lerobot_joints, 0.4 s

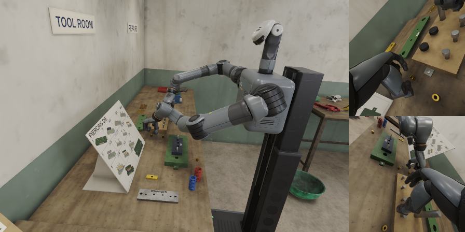R joints 44 90 -57 100 127 -53 -65, 520 -360 108, 0 0 -100, 36 93 0, 68, tips 17 5 123, 27 88 125, 6 89 125, -16 89 121. L joints 60 6 -73 65 30 -55 55, 612 -171 28, 1 0 -100, -89 46 0, 16, tips 17 -24 108, 26 -69 109, 6 -44 75, -13 -40 67. Torso joints 684. Base. Camera 385 976 633, 7 -92 -38, -99 -10 6
{"right_j1.pos": 43.5, "right_j2.pos": 90.2, "right_j3.pos": -56.8, "right_j4.pos": 99.5, "right_j5.pos": 126.7, "right_j6.pos": -52.8, "right_j7.pos": -64.8, "right_grip.pos": 70, "right_thumb_x.pos": 17.1, "right_thumb_y.pos": 4.6, "right_thumb_z.pos": 123.3, "right_index_x.pos": 27.4, "right_index_y.pos": 88.3, "right_index_z.pos": 124.7, "right_middle_x.pos": 5.6, "right_middle_y.pos": 89.0, "right_middle_z.pos": 124.8, "right_ring_x.pos": -16.3, "right_ring_y.pos": 88.9, "right_ring_z.pos": 121.2, "left_j1.pos": 60.0, "left_j2.pos": 6.5, "left_j3.pos": -73.5, "left_j4.pos": 65.4, "left_j5.pos": 29.5, "left_j6.pos": -54.7, "left_j7.pos": 54.7, "left_grip.pos": 16, "left_thumb_x.pos": 17.4, "left_thumb_y.pos": -24.0, "left_thumb_z.pos": 107.6, "left_index_x.pos": 26.0, "left_index_y.pos": -68.7, "left_index_z.pos": 108.7, "left_middle_x.pos": 5.6, "left_middle_y.pos": -43.8, "left_middle_z.pos": 74.7, "left_ring_x.pos": -13.1, "left_ring_y.pos": -40.3, "left_ring_z.pos": 66.6, "t1.pos": 684.4, "forward.pos": 0.0, "left.pos": 0.0, "turn_left.pos": 0.0}

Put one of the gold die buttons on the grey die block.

{"right_j1.pos": 43.6, "right_j2.pos": 90.2, "right_j3.pos": -56.8, "right_j4.pos": 99.5, "right_j5.pos": 126.7, "right_j6.pos": -52.8, "right_j7.pos": -64.8, "right_grip.pos": 71, "right_thumb_x.pos": 17.0, "right_thumb_y.pos": 4.1, "right_thumb_z.pos": 124.2, "right_index_x.pos": 27.3, "right_index_y.pos": 88.8, "right_index_z.pos": 124.8, "right_middle_x.pos": 5.6, "right_middle_y.pos": 89.0, "right_middle_z.pos": 124.8, "right_ring_x.pos": -15.9, "right_ring_y.pos": 88.7, "right_ring_z.pos": 121.2, "left_j1.pos": 59.3, "left_j2.pos": 5.0, "left_j3.pos": -74.0, "left_j4.pos": 62.4, "left_j5.pos": 29.2, "left_j6.pos": -52.5, "left_j7.pos": 54.6, "left_grip.pos": 17, "left_thumb_x.pos": 17.3, "left_thumb_y.pos": -23.4, "left_thumb_z.pos": 107.4, "left_index_x.pos": 25.9, "left_index_y.pos": -68.9, "left_index_z.pos": 108.8, "left_middle_x.pos": 5.6, "left_middle_y.pos": -43.7, "left_middle_z.pos": 74.7, "left_ring_x.pos": -13.1, "left_ring_y.pos": -40.2, "left_ring_z.pos": 66.0, "t1.pos": 684.4, "forward.pos": 0.0, "left.pos": 0.0, "turn_left.pos": 0.0}
